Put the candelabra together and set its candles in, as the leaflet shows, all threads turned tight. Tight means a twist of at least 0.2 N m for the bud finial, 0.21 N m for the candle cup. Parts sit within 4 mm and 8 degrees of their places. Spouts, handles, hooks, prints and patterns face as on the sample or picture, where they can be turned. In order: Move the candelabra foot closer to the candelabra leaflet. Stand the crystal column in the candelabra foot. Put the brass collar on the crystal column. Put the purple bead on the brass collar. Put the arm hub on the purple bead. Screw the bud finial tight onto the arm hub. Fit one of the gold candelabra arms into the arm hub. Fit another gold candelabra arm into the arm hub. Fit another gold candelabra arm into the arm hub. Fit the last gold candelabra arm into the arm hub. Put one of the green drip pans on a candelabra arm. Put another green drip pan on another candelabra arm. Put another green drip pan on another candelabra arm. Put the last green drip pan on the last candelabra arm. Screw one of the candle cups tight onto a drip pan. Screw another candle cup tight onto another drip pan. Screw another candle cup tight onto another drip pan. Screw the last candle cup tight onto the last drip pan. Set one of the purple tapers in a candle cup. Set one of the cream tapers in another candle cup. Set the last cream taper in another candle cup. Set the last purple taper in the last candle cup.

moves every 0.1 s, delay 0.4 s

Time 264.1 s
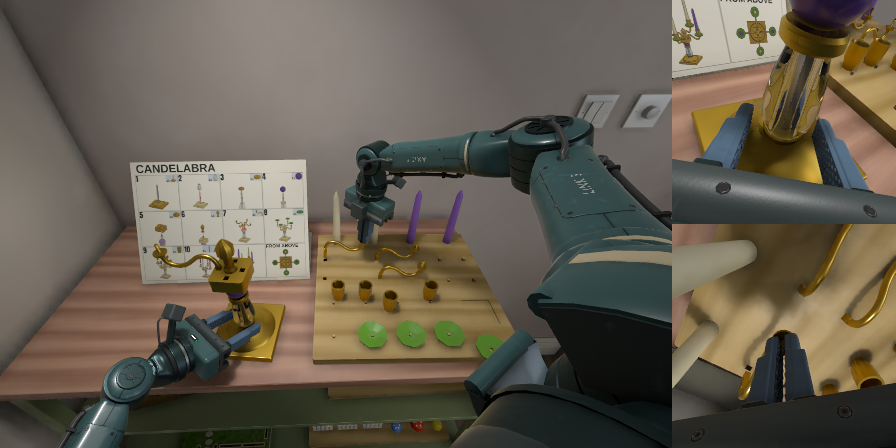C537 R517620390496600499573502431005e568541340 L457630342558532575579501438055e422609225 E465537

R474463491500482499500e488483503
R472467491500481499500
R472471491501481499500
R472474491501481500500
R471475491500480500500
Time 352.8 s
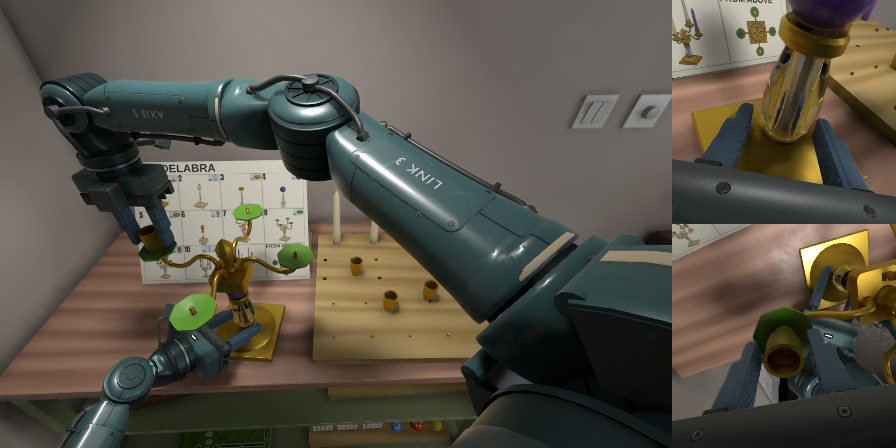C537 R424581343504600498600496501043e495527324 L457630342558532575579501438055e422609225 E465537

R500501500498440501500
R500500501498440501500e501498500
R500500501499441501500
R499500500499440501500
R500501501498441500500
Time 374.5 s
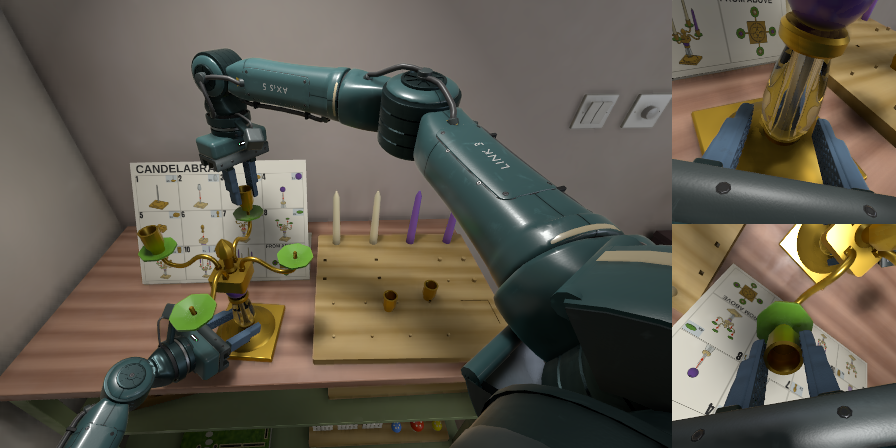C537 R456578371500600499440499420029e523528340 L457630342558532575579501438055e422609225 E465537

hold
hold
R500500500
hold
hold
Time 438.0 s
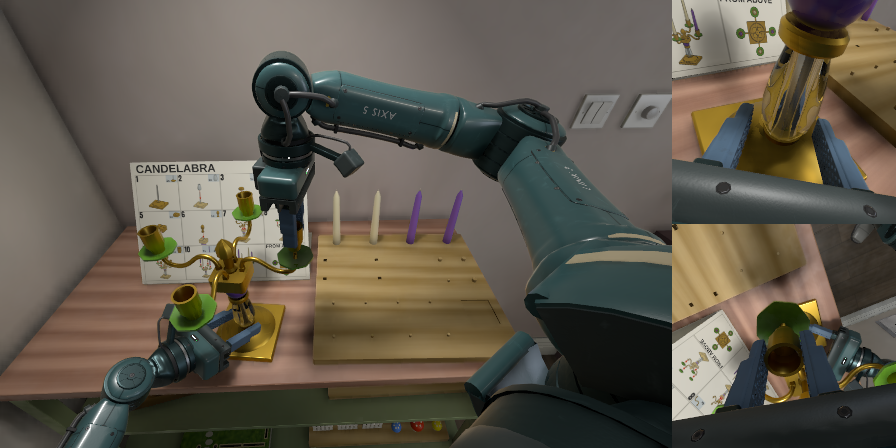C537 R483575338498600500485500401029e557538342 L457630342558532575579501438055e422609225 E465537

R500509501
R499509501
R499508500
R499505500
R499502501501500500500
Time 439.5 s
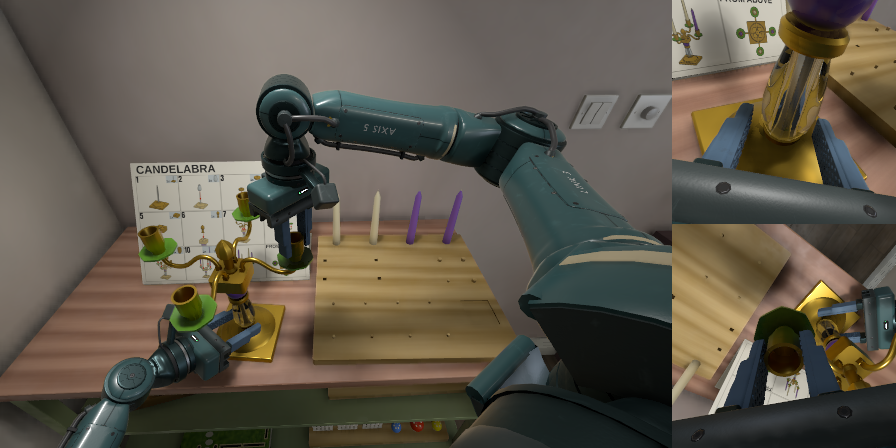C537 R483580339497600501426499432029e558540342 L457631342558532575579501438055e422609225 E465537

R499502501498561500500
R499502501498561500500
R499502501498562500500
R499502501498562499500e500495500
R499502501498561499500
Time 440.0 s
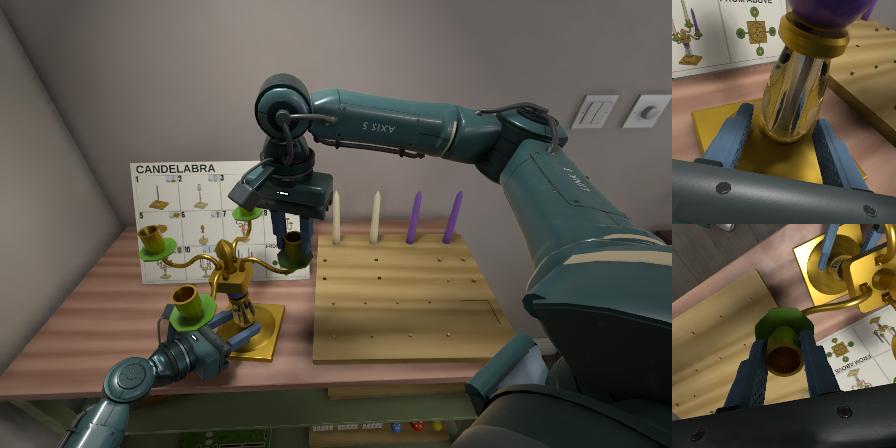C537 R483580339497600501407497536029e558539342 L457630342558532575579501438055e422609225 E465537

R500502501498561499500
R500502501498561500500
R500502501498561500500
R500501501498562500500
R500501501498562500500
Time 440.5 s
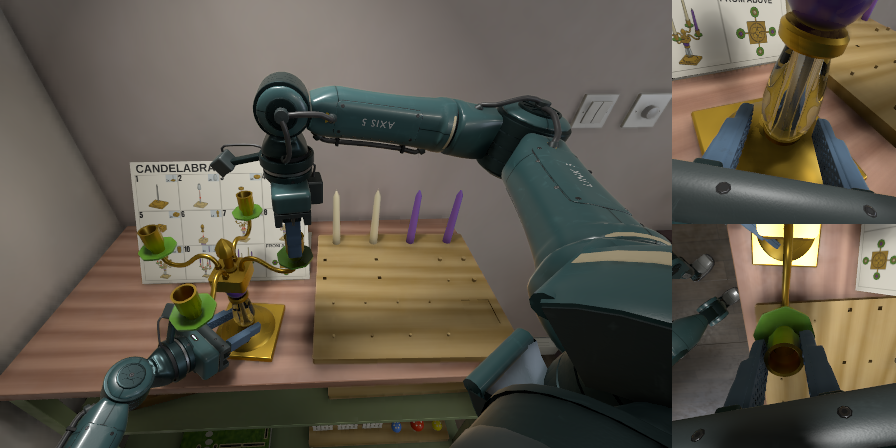C537 R483580339498600501491499600029e558537342 L457630342558532575579501438055e422609225 E465537

R500502501498561499500e500497500
R500502501498561499500
R500502501498561500500
R500502501498561500500
R500502501498561500500e500495499
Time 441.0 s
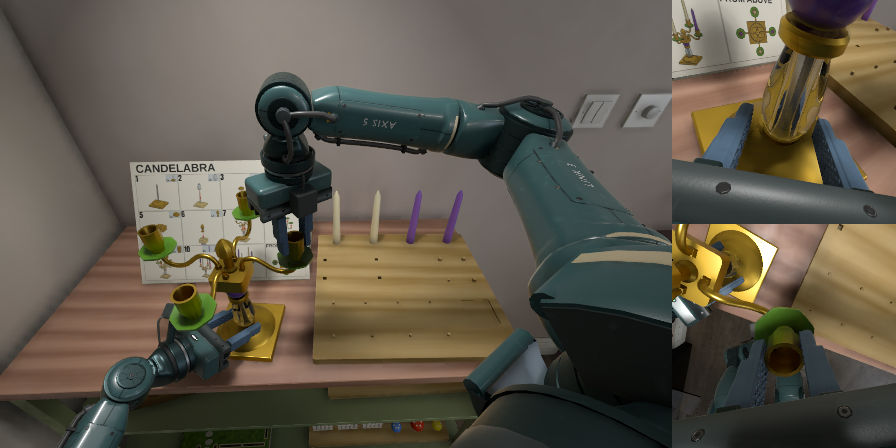C537 R483580339497600500580502560029e558537342 L457630342558532575579501438055e422609225 E465537

R500502501498561499500
R500502500498561499500
R500502500498557500500
R500502501499537500500
R499501501499515499500
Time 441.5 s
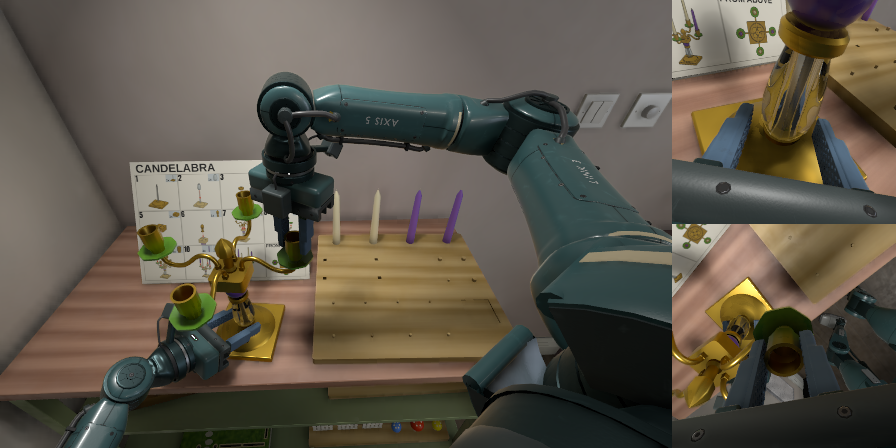C537 R483580339496600501584503446029e559535342 L456630342558532575579501438055e422608225 E465537

R499501501
hold
R500502501500500500513
hold
hold
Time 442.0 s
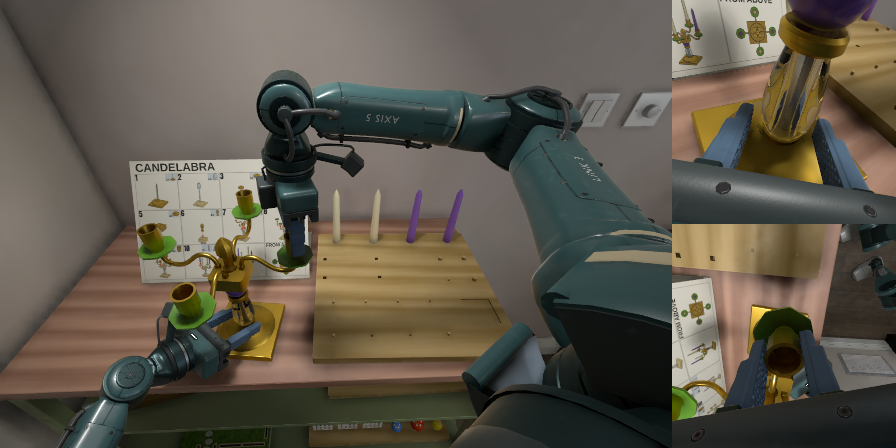C537 R483579339497600501533502405029e559534341 L457629342558532575579501438055e422609225 E465537

hold
R499500501500495500500
R499500501501475500500
R500500500501453500500
R500501500501442499500e498501501
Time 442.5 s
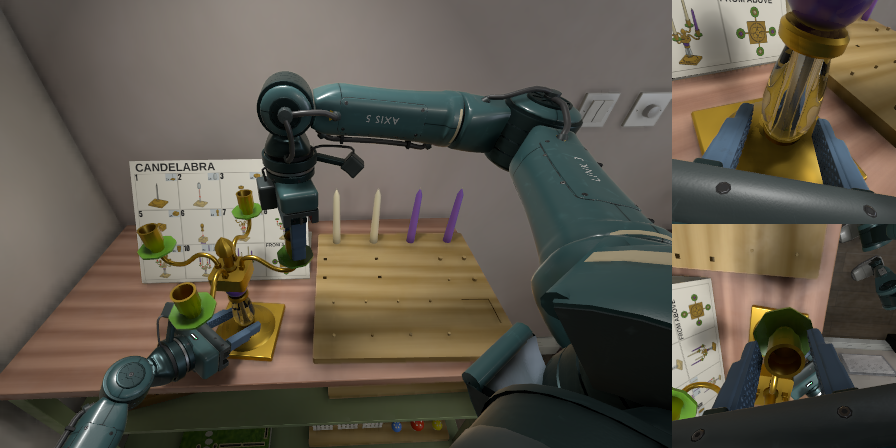C537 R484580339497600501532502405042e559534341 L457629342558532575579501438055e422609225 E465537

R500501501502440499500
R499500501502440500500
R500501500502440500500
R499500501502439500500
R499500500502439500500e500500500
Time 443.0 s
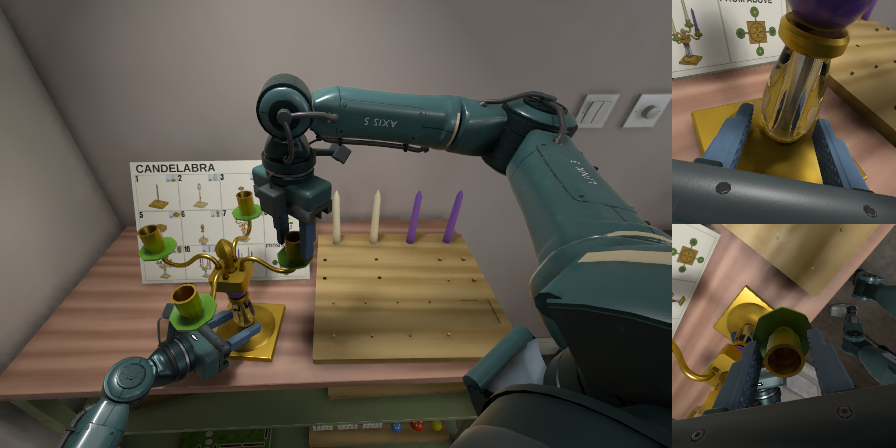C537 R483581339497600500578502438042e559536342 L457630342558532575579501438055e422609225 E465537

R499501500502439499500
R500501500502440499500
R499500501501440500500
R500500500501440500500
R500500500502440500500e499500500
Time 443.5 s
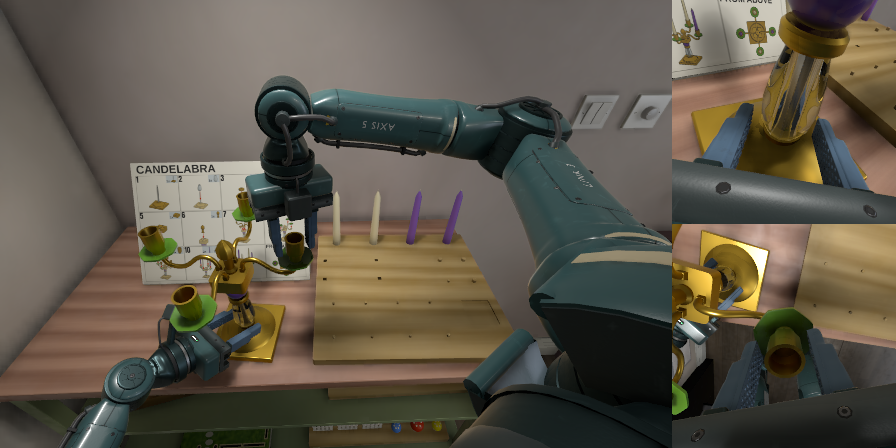C537 R483581339498600500586502551042e558537342 L457630342558532575579501438055e422609225 E465537

R500501500502439500500
R500501500502439500500
R500501500502440499500
R500500501502440499500e499500500
R500500501501443500460
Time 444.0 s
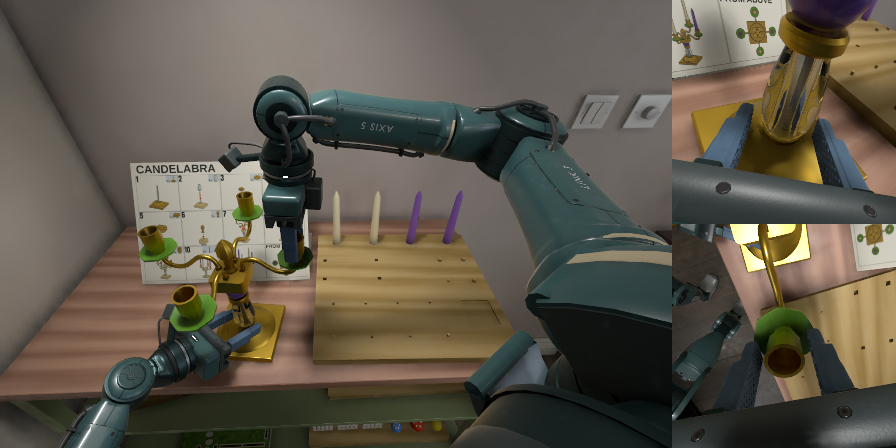C537 R483581339498600501505499600042e558538342 L457631342558532575579501438055e422609225 E465537

R500500501500464500460
R500500500500486500460
hold
hold
hold
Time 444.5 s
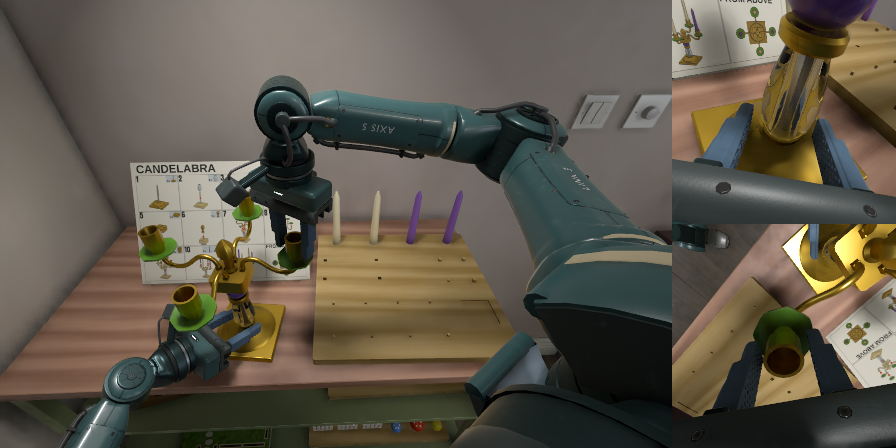C537 R483581339498600501410497544037e558539342 L457630342558532575579501438055e422609225 E465537

R499501501500504500500
R499501501499525500500
R499501501499547500500
R499501501499558500500e499497500
R499501501498560500500
R499501501498561500500
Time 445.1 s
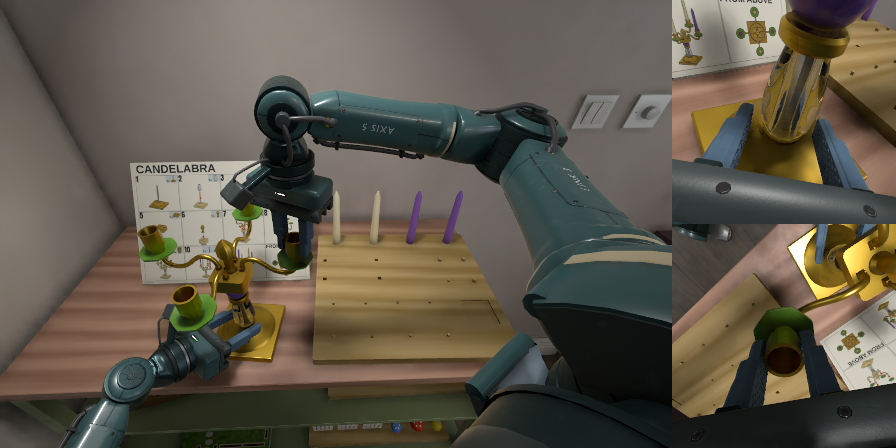C537 R483581338498600501409498541030e558539342 L457631342558532575579501438055e422609225 E465537

R499501501498560500500
R499501501499560500500e500497500
R500501501499561500500
R500501501498560500500
R500501501498560500500
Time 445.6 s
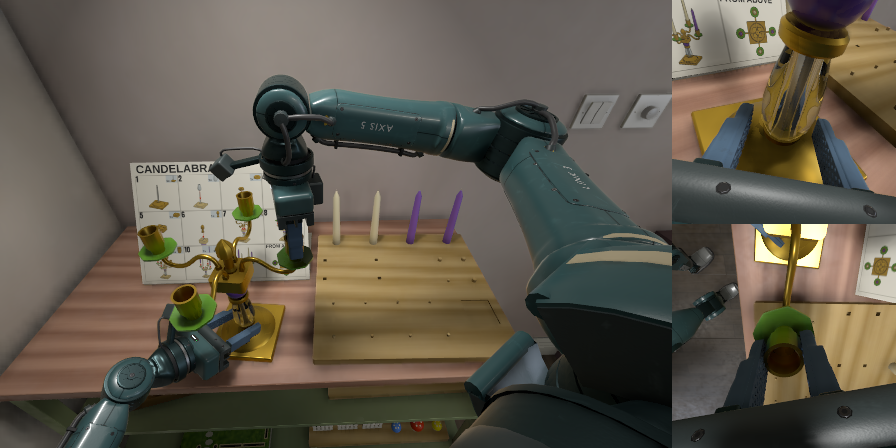C537 R483581339498600501484499599030e557538342 L457630342558532575579501438055e422609225 E465537

R500501501498561500500e502495499
R500501501498561500500
R500501501498561499500
R500501501498560499500
R500501500498560500500
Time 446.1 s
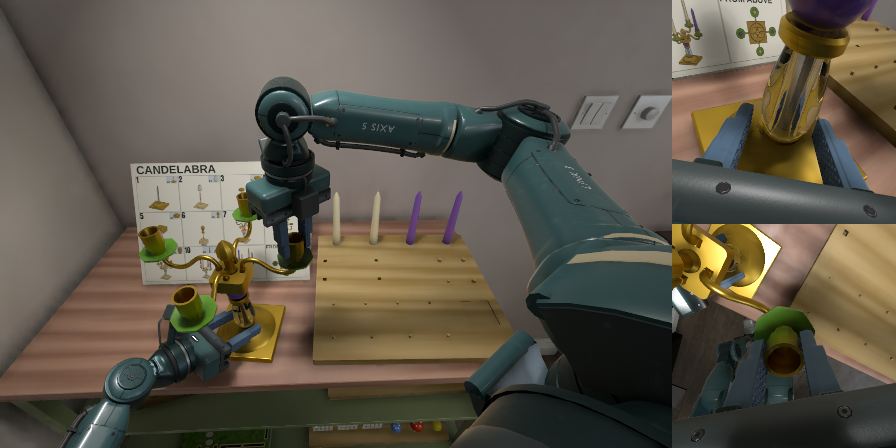C537 R483581339498600500580502559030e558538342 L457631342558532575579501438055e422609225 E465537

R500501500498560500500
R500501501498560499500
R500501501498557499500e500495500
R500501501499537500500
hold
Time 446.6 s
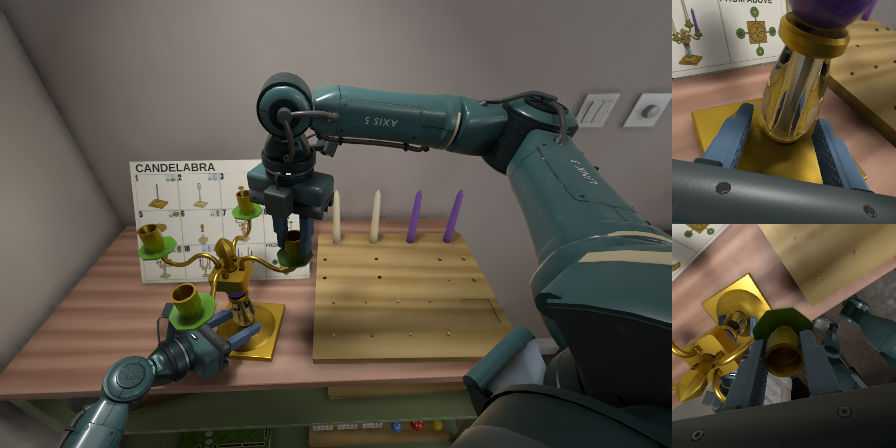C537 R483580339497600500589503454030e559535342 L457630342558532575579501438055e422609225 E465537

hold
R500501500500500499500
hold
hold
R500501501500500499513
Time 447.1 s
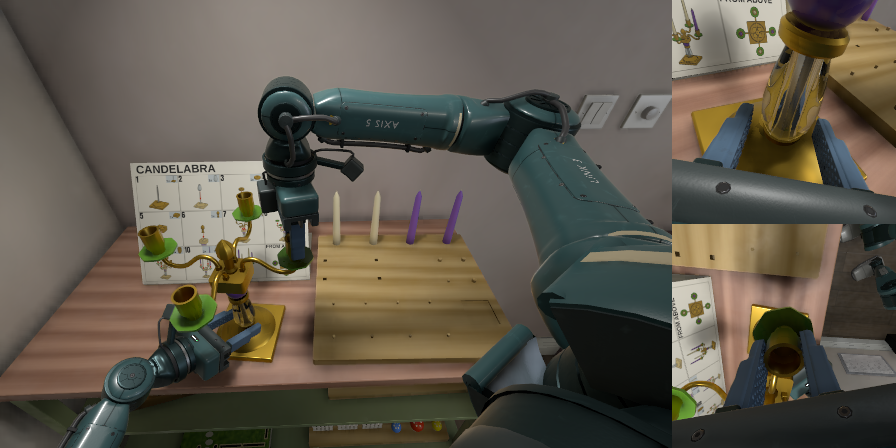C537 R483581339496600501533502406030e559535342 L457631342558532575579501438055e422609225 E465537

hold
hold
hold
R500500500500496500500
R500500501500475500500
R500500501501453500500
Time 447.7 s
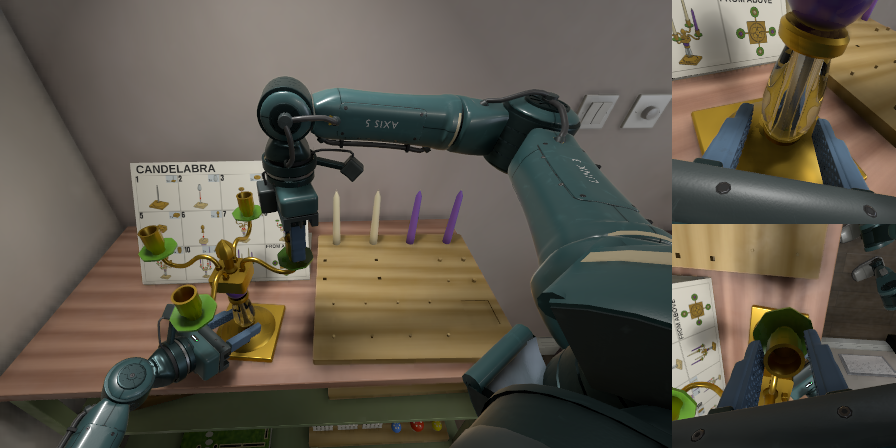C537 R483581339497600501533502406041e559535342 L457631342558532575579501438055e422609225 E465537

R499500501501442500500
R499500501502440500500
R499501500502440500500
R500501500502440499500e500498500
R500500501502439499500
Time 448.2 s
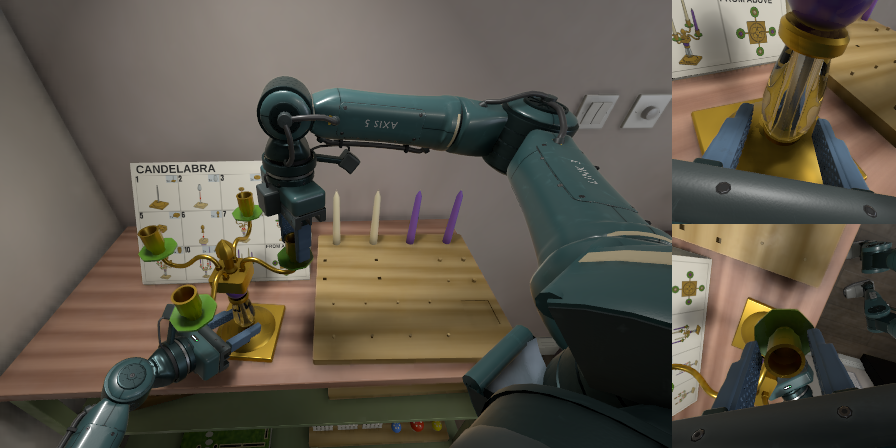C537 R483581339497600500563502422043e559536342 L457631342558532575579501438055e422609225 E465537

R499500501502439500500
R499500500501440500500
R499500500502440500500
R499500500502439500500
R500501500502440500500
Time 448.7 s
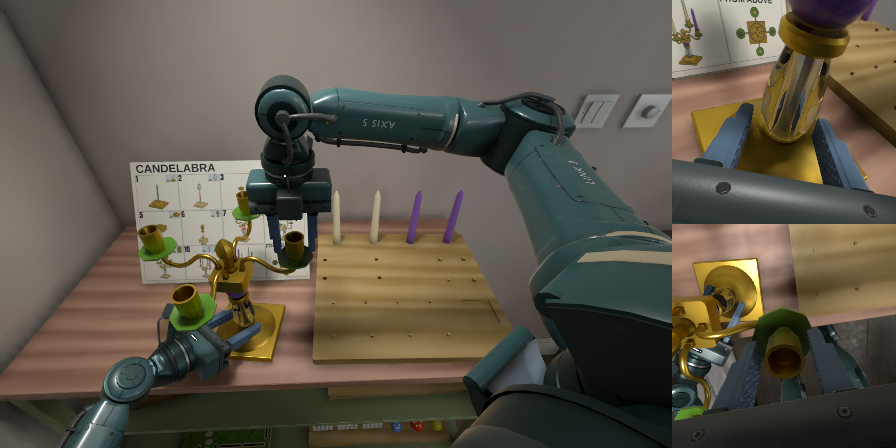C537 R483581339498600500598502521043e558536342 L457630342558532575579501438055e422609225 E465537

R500501500502440499500e501498500
R500500500502440499500
R500500500501440500500
R500501500501440500500
R500501501502440500500
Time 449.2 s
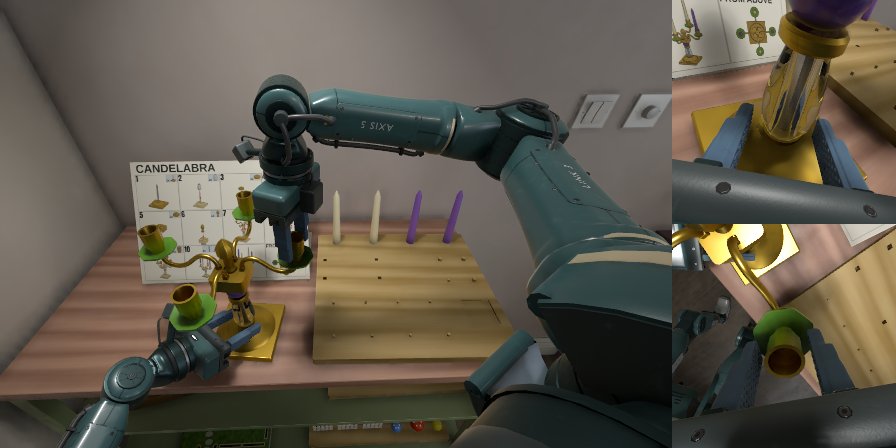C537 R483581339498600501526500597043e558538342 L457630342558532575579501438055e422609225 E465537

R500500500502443499460
R500500500501464499460
R500500501500486500460
R500501501500498500466
hold
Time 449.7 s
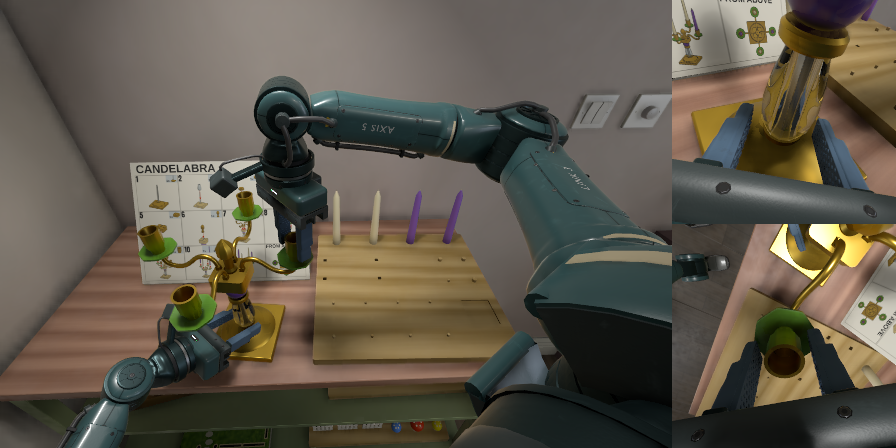C537 R483581338498600501426497567043e558539342 L457630342558532575579501438055e422609225 E465537

hold
R500500501500504500500
R500501501499524500500e499497500
R499501501498547500500
R499501501498558500500
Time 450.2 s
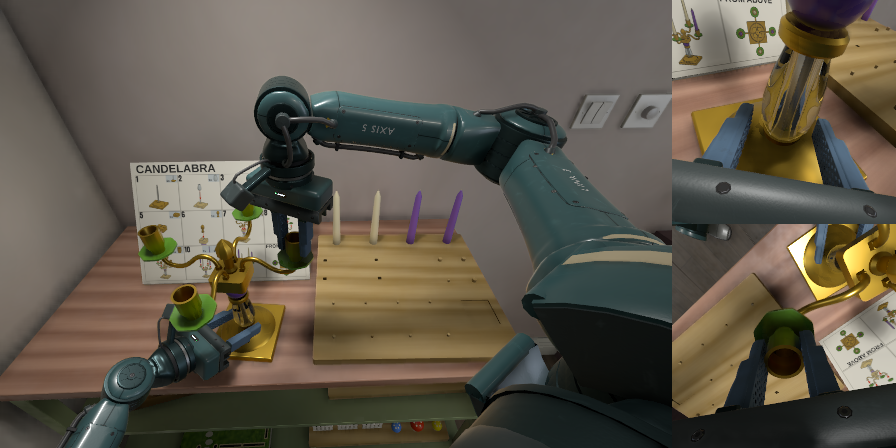C537 R483581338498600502408497540029e558539342 L457630342558532575579501438055e422609225 E465537

R500501501498560500500
R500500501498560500500e501495499
R500500501499561500500 Le498503499
R500500501499561500500
R500500501499560500500
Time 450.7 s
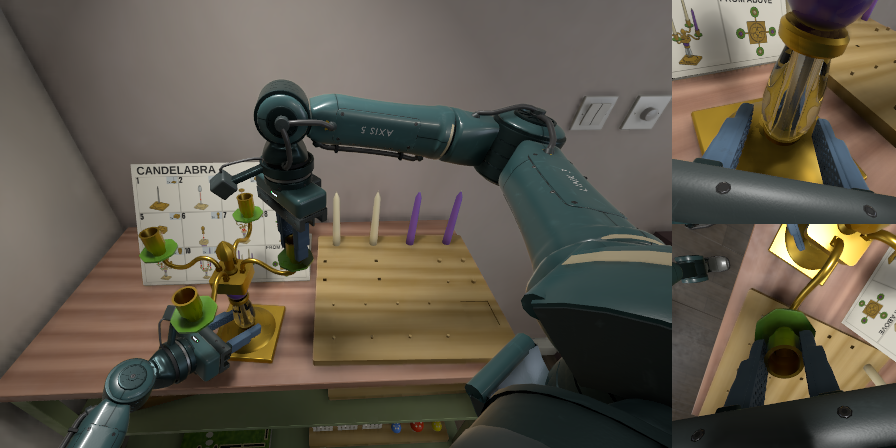C537 R483582339498600501444498583029e558539342 L457631342558532575579501438055e423609225 E465537

R500501501498560501500
R500501501498560500500
R500501501498561500500
R500501501498561500500
R500501500498560500500
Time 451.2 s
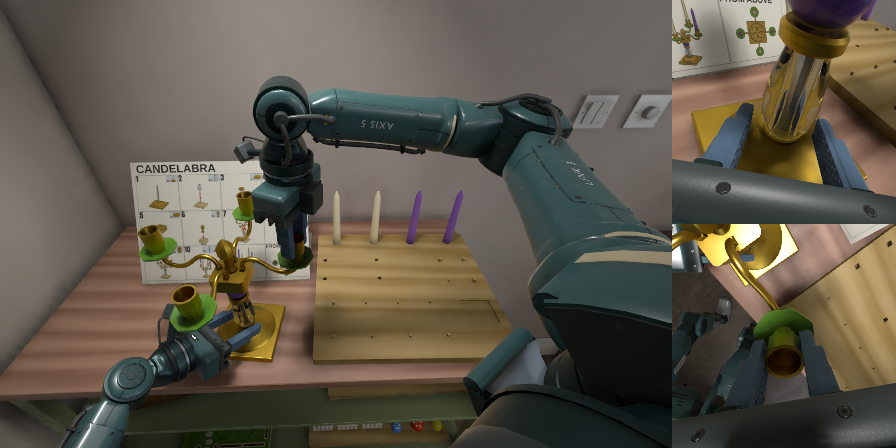C537 R483581339498600500548500588029e558536342 L457630342558532575579501438055e422609225 E465537

R500501500498560500500
R500501501498560499500
R500501501498561499500
R500501500498560500500
R500502500498557500500e502494499
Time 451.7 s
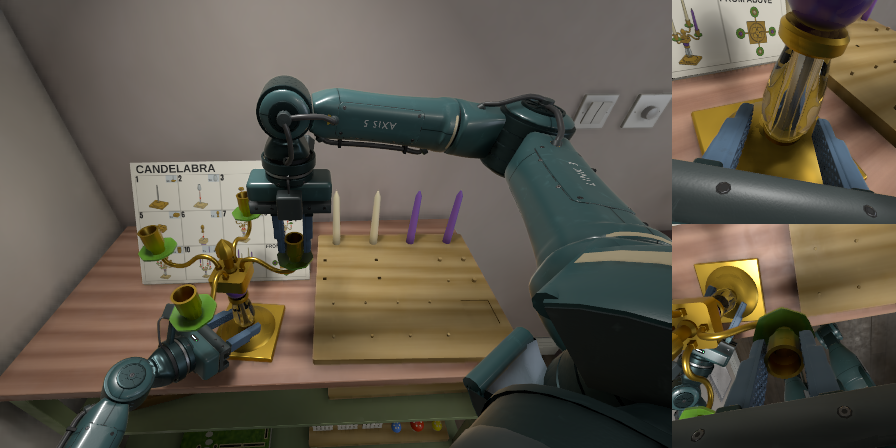C537 R483581339497600500600503497029e559536342 L457630342558532575579501438055e422609225 E465537

R500501501499536499500
R499501501499514499500
hold
hold
R500501501500500499513
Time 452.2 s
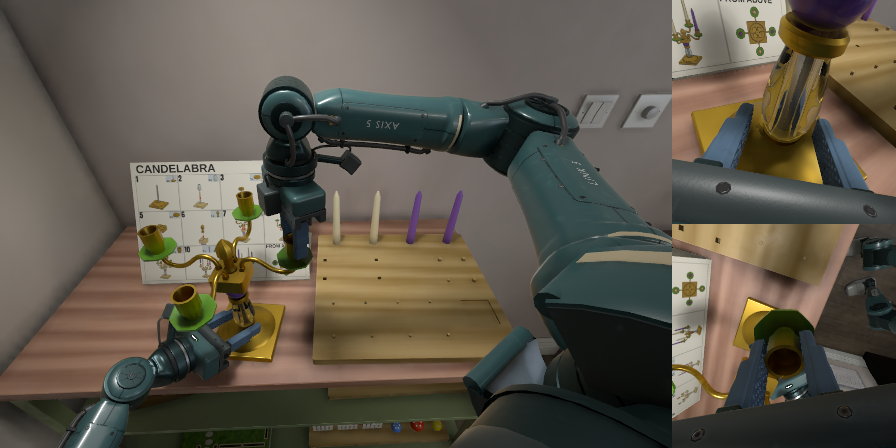C537 R483581339496600501545502410029e559535341 L457630342558532575579501438055e422609225 E465537

hold
hold
R499501500
R499500500501487500500
R500500501501463500500
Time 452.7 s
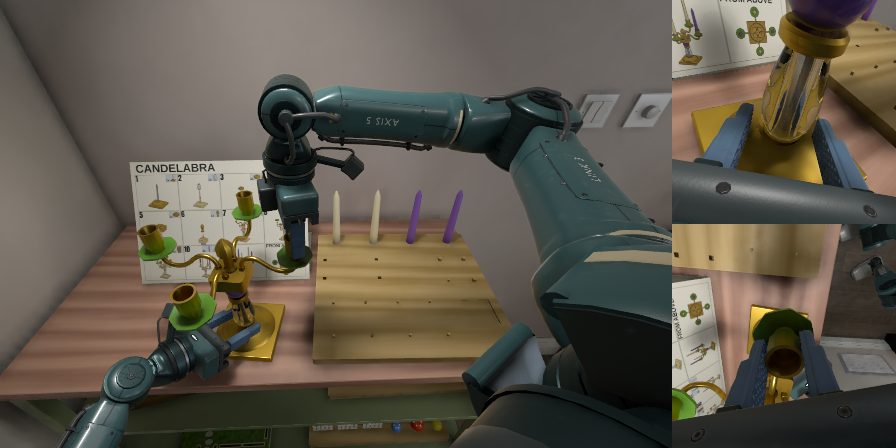C537 R483581339496600500533501406030e559534341 L457630342558532575579501438055e422609225 E465537

R500500501501446500500
R500501501501441500500
R499501500502440500500
R499500500502439500500
R499500500502440499500e498501501
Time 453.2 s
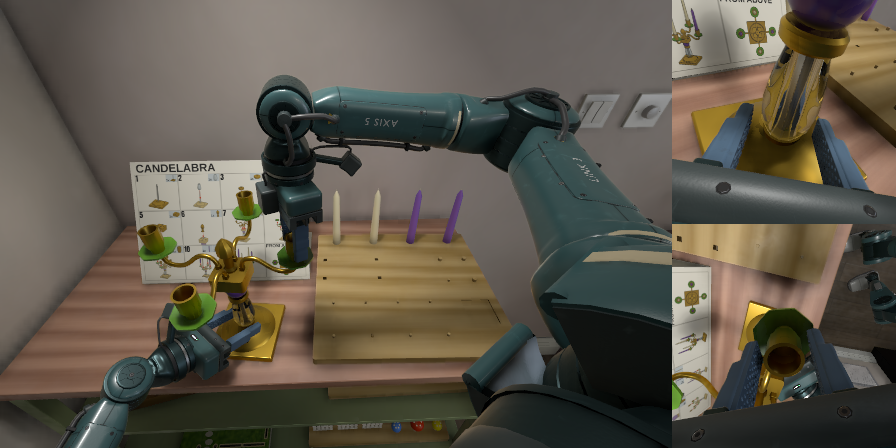C537 R483581339497600501554502416042e559535342 L457630342558532575579501438055e422609225 E465537

R499500501502439500500
R499500501502439500500
R500501500502440500500
R500501500502440500500e499500500
R500501500502440500500
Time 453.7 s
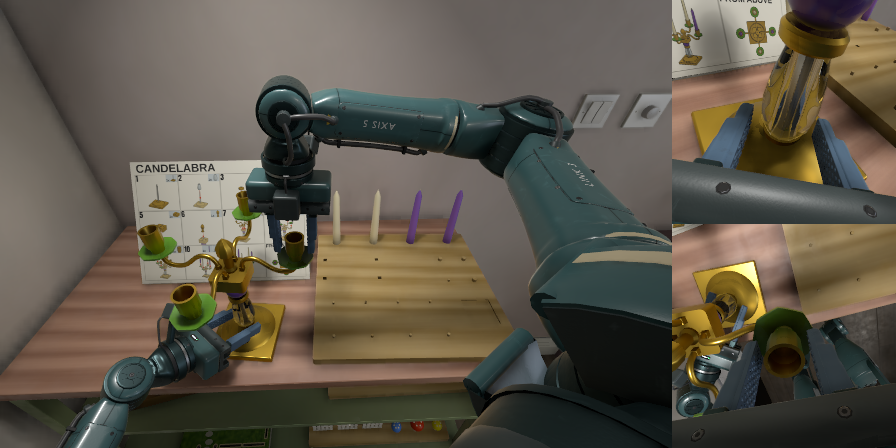C537 R483581339498600500600502509042e558537342 L457631342558532575579501438055e422609225 E465537

R500500500502440500500
R500500500502439499500
R500500501502440499500
R499501501501440500500e499500500
R500501500501440500500 Le499503499
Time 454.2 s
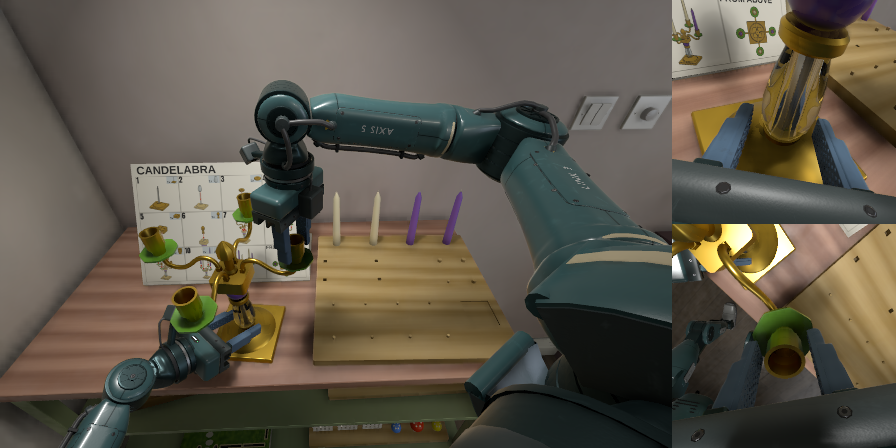C537 R483582339498600501537500593042e558539342 L457631342558532575579501438055e423609225 E465537

R500500500502439500500
R500500500502452500460e500500500
R500500501501477500460 Le500500500
R500501501500494500460
R500500500500499500467
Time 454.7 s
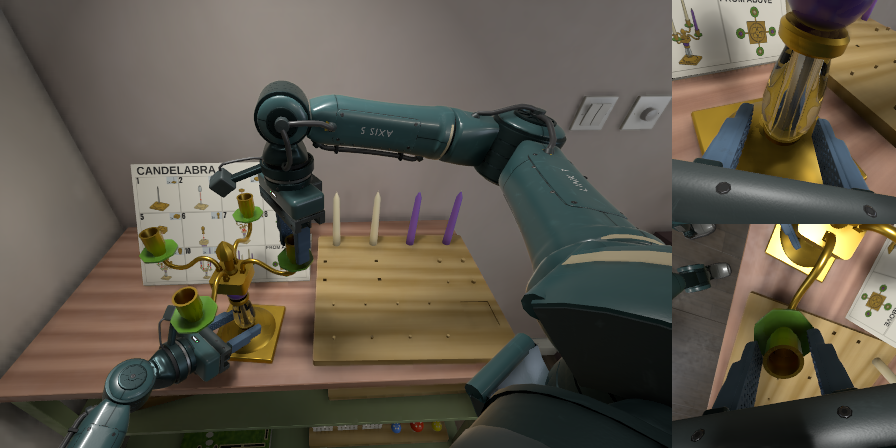C537 R483582339498600501434498575042e558539342 L457631342558532575579501438055e423609225 E465537

hold
hold
R500500501499514500500e499497500
R499500501498537500500
R500500501498554500500
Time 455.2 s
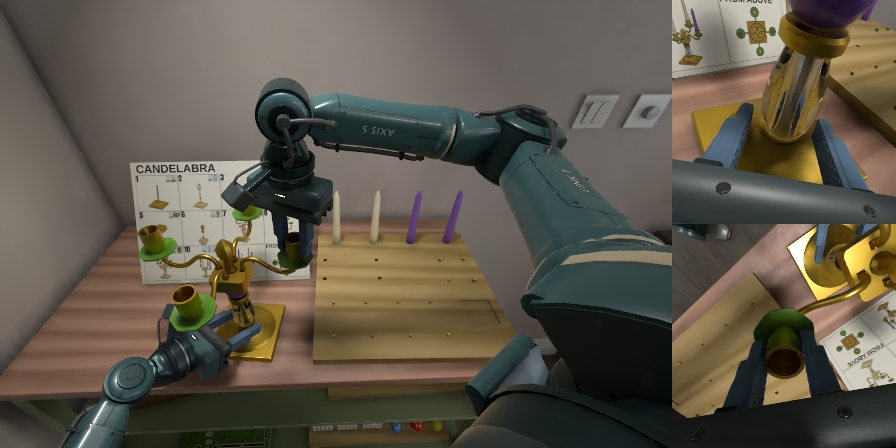C537 R483581338498600502408497539030e558540342 L457630342558532575579501438055e422609225 E465537

R500500501499559501500
R500500501499560500500e501497500
R500500501498560500500 Le498503500
R500500501498561500500e502494499
R500500501499561501500
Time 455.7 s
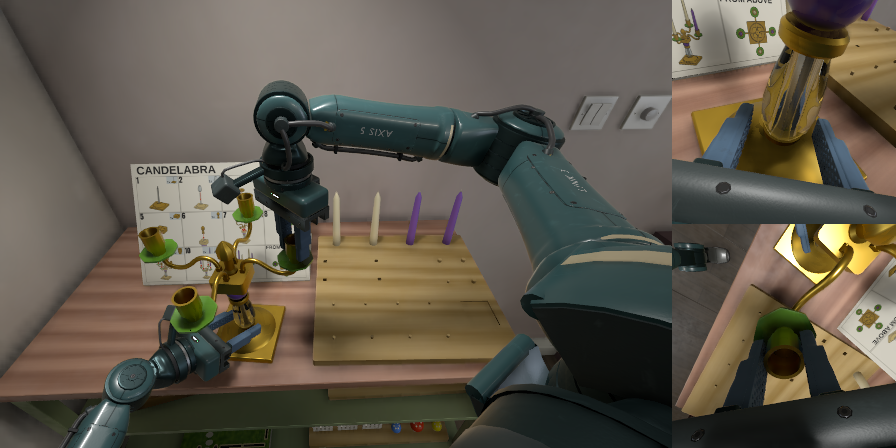C537 R483582338499600501435498576030e557540342 L457631342558532575579501438055e423609225 E465537

R500500501499560500500
R500500500498560500500
R500500501498560500500
R500500501499560500500
R500500501499561500500
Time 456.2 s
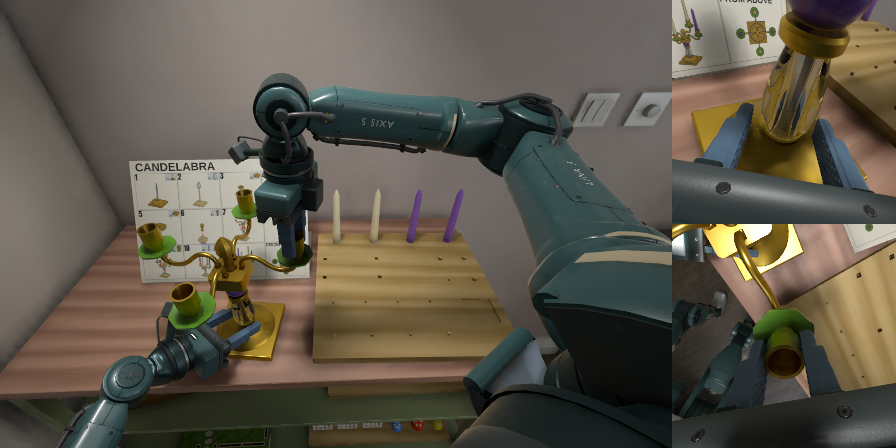C537 R483580339498600500528500596030e558536342 L457629342558532575579501438055e422609225 E465537

R501500500498560500500
R501501500498560500500
R501501500498560500500e502494499
R500500501499548500500
R500500503500525500500
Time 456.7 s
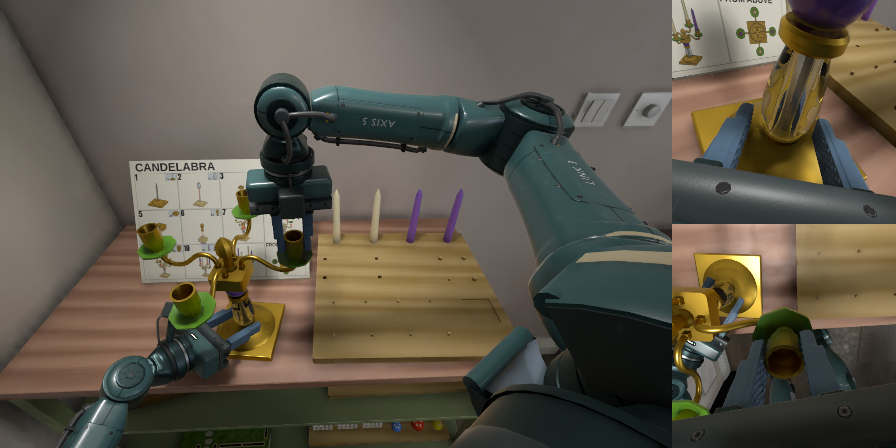C537 R483580339498600500598502519030e558536342 L457629342558532575579501438055e422609225 E465537

R499500502
hold
hold
R500501503501500500500
R500501502501497500512
